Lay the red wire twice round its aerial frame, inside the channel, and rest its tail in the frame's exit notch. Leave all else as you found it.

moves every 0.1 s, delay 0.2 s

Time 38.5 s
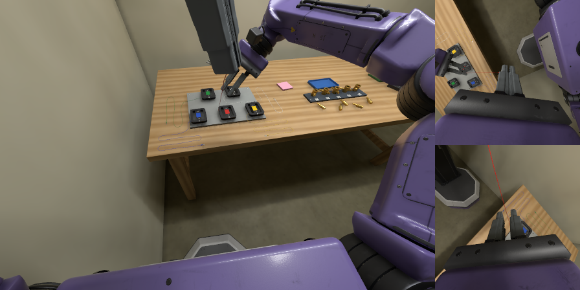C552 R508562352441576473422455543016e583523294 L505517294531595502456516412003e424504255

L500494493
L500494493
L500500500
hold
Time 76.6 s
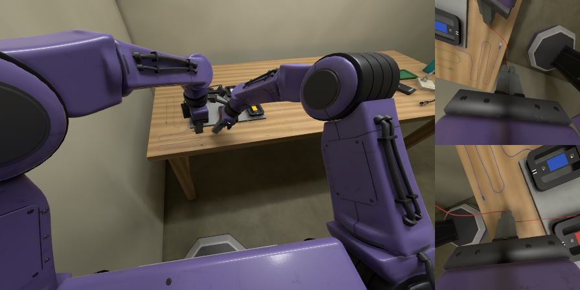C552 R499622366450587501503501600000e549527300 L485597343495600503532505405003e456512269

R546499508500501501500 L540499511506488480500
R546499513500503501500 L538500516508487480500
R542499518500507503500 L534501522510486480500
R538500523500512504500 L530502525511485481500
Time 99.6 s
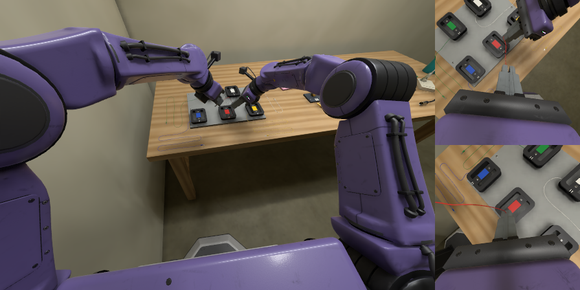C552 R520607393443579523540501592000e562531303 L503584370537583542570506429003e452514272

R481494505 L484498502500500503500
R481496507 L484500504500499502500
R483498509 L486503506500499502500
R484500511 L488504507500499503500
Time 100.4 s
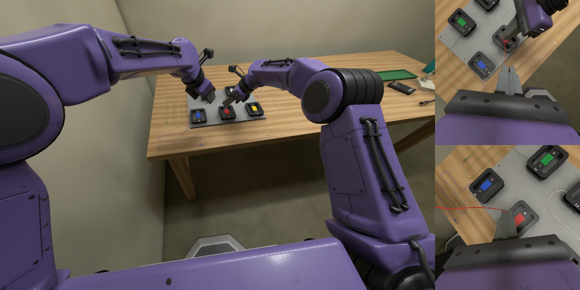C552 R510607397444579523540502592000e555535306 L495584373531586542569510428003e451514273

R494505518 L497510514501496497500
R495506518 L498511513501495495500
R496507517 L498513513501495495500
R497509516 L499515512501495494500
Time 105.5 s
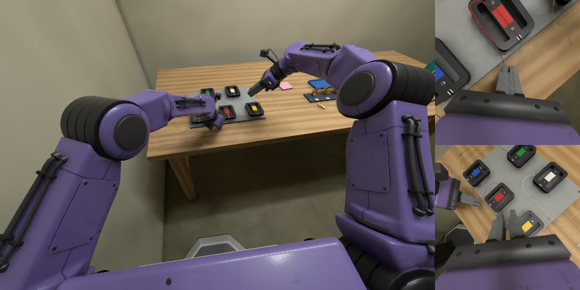C552 R540594399443579524540501592014e570533304 L505628379531587539578500438003e459539290

hold
R500500500 L499498499
L496488494
L491475489
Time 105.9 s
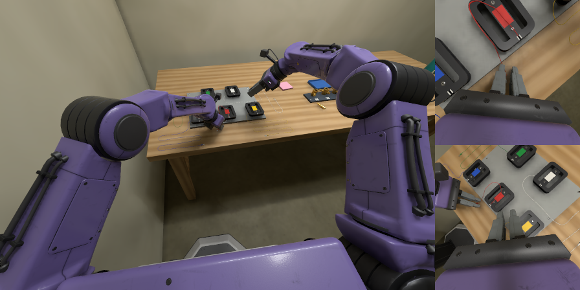C552 R540594399443579524540501592014e570533304 L505628379531587539578500438014e459539290

L486460483
L483450478
L482444476
L482444475
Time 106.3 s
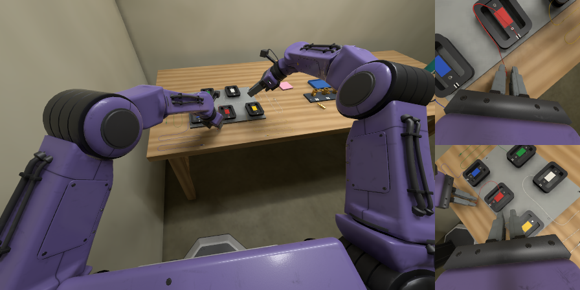C552 R540594399443579524540501592014e570533304 L503622376531587539579500438014e457533288

L485450478
L488460483
L492474489
hold
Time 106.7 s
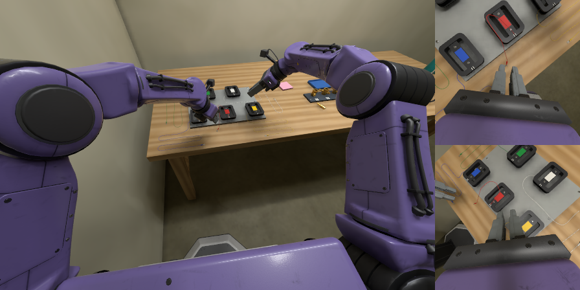C552 R540594399443579524540501592014e570533304 L498606370531586540579501438014e453520279

hold
hold
hold
hold
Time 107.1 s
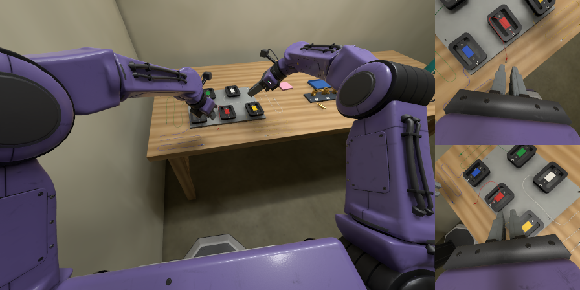C552 R540594399443579524540501592014e570533304 L496600367531587539578500438014e451516275

hold
hold
L499499499
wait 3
L500500500
hold
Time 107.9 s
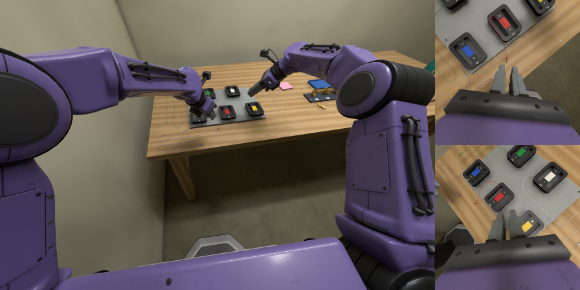C552 R540594399443579524540501592014e570533304 L496599367531587539578500438014e451515275

hold
hold
hold
hold
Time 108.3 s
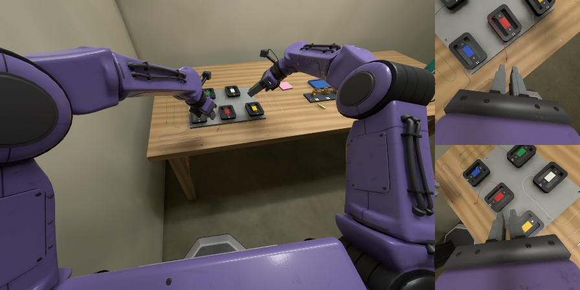C552 R540594399443579524540501592014e570533304 L496599367531587539578500438014e451516275

hold
hold
hold
hold
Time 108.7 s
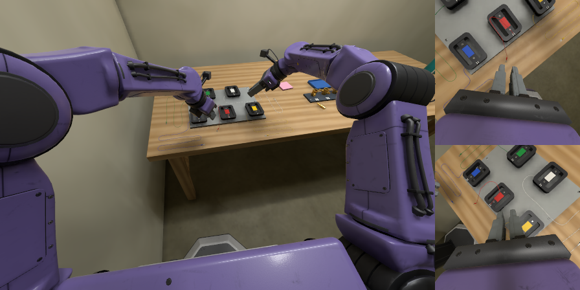C552 R540594399443579524540501592014e570533304 L496599367531587539578500438014e451516275

done
